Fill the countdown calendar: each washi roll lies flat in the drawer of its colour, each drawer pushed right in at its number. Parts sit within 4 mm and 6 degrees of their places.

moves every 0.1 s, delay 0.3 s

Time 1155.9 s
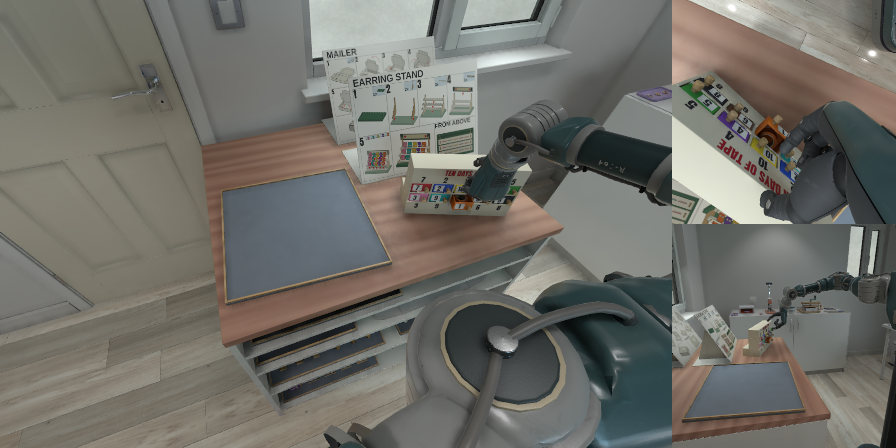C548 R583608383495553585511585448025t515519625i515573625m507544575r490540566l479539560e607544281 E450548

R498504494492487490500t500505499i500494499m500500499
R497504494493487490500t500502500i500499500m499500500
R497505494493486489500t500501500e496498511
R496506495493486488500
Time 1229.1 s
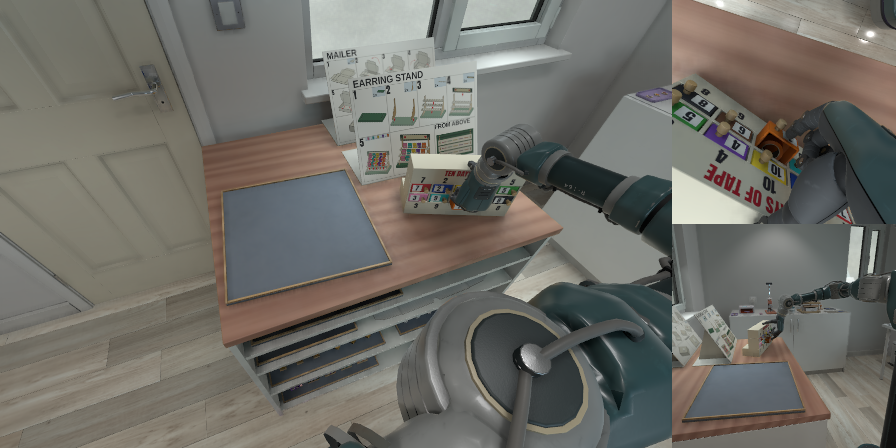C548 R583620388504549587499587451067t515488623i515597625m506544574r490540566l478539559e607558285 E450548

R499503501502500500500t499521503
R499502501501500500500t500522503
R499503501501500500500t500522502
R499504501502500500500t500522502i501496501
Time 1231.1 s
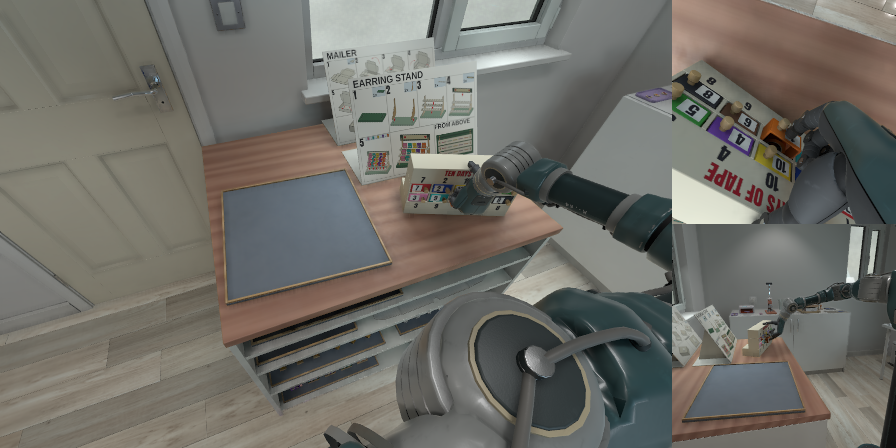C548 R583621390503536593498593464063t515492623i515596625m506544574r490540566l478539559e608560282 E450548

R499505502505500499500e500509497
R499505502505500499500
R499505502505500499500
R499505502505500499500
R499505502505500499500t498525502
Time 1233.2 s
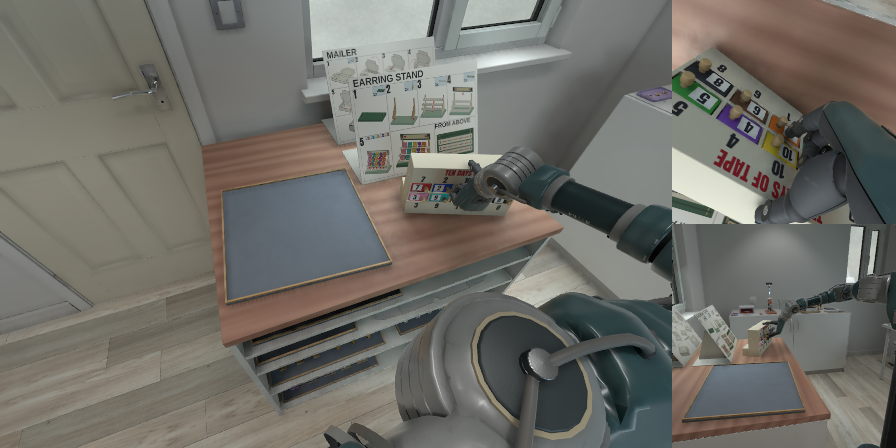C548 R583617391504527596499596473050t514507627i515598626m506544574r490540566l478539559e608561279 E450548

Rt500490499
Rt501487498
Rt501485497i500509498
R498497498t501488497i500510497
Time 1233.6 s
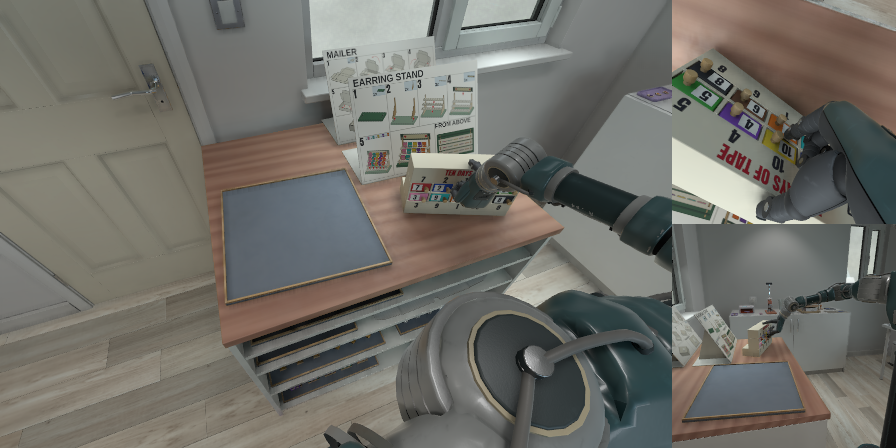C548 R583615390504530595499595470047t514507627i516596627m506544574r490540566l478539559e608559279 E450548

R498495496
R499492491
R500489487
R502487479
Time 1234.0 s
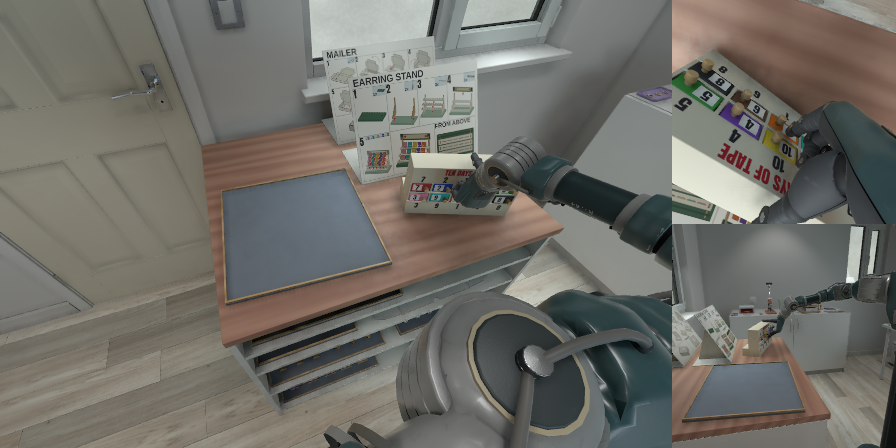C548 R583615390504530595500595470067t515491624i516601625m506544574r490540566l478539559e608559279 E450548

R504487472e505498470
R507486464e504498463
R508487461
R506491469
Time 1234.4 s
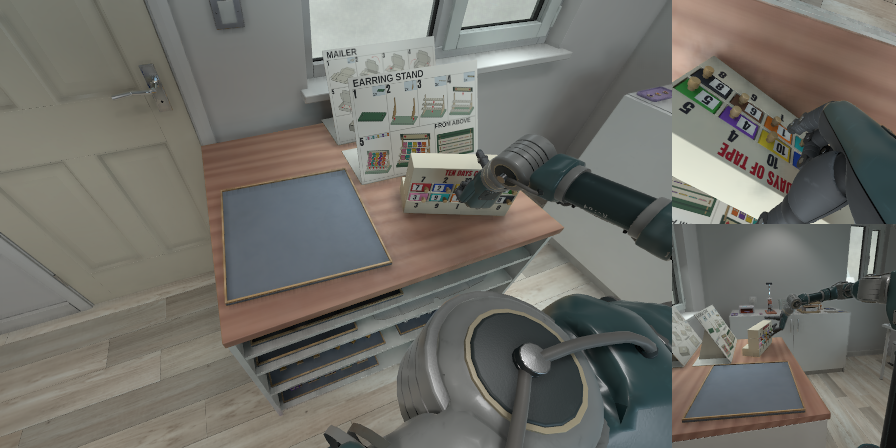C548 R583611385504530595500595470071t515488623i515604624m506544574r490540566l478539559e609558273 E450548

R503494481
R502496489e499477491
R501496490e498451497
R503495488501500499500e491427505
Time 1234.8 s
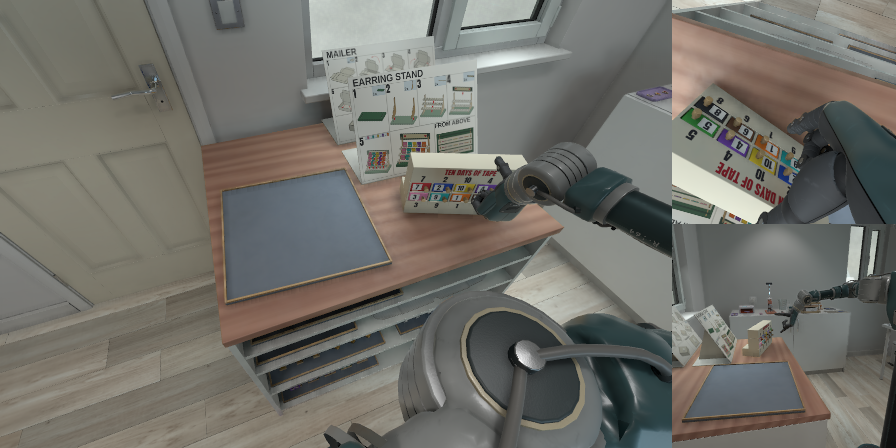C548 R587606371504530595500595470071t515488623i515604624m506544574r490540566l478539559e610555258 E450548

R502495487e482416515
R501495488e472413525
R501495489e462418535
R500497490e464440532
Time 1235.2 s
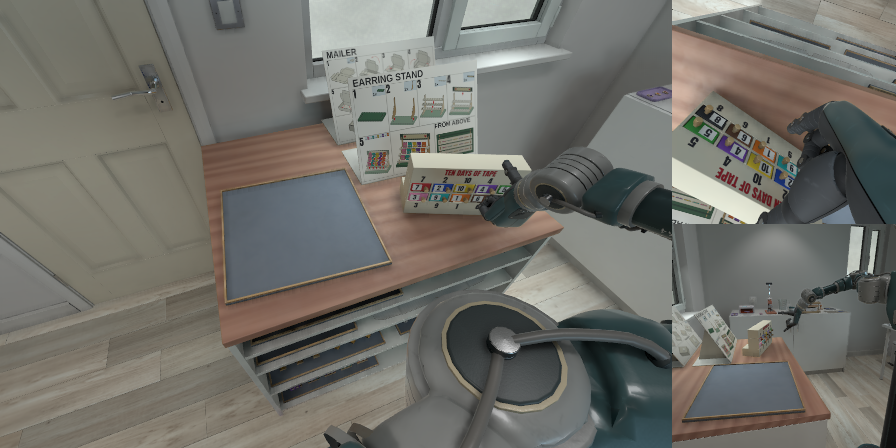C548 R588604366504530595500595470071t515488623i515604624m506544574r490540566l478539559e609537256 E450548

R498499494499499501500
R499500497
hold
hold
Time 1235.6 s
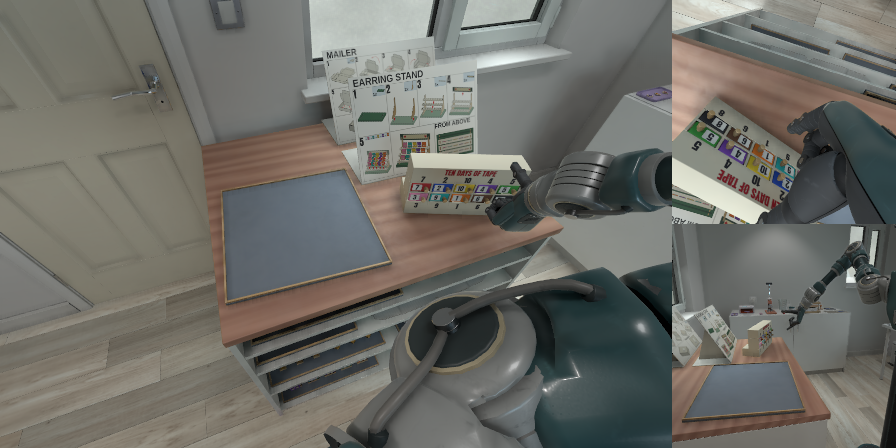C548 R589602361504530595500595470071t515488623i515604624m506544574r490540566l478539559e596505267 E450548

hold
hold
hold
hold
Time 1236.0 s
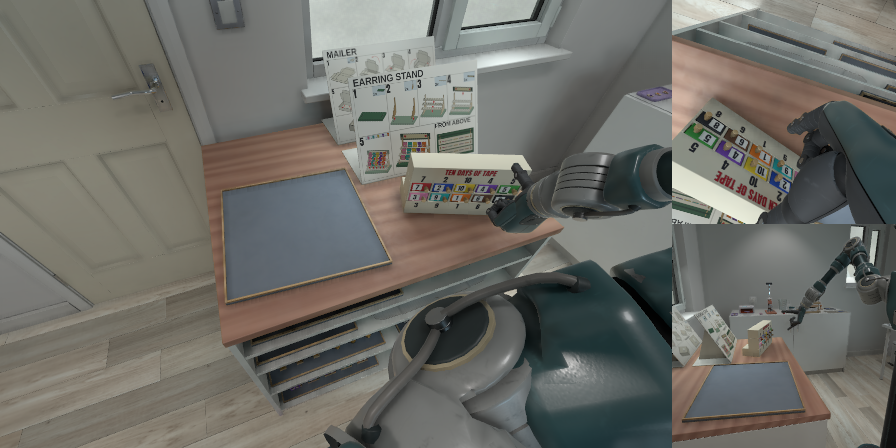C548 R589602360503530595499595470071t515488623i515604624m506544574r490540566l478539559e593503268 E450548

hold
hold
hold
hold
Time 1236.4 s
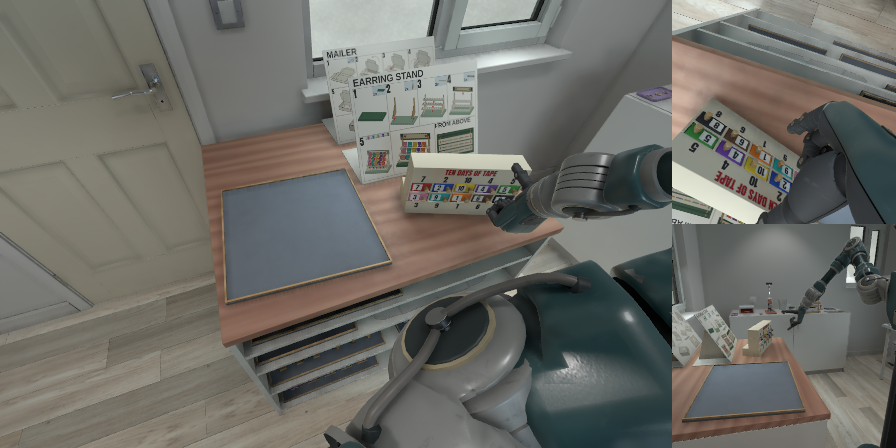C548 R589602360503530595499595470071t515488623i515604624m506544574r490540566l478539559e594503268 E450548

hold
hold
hold
hold
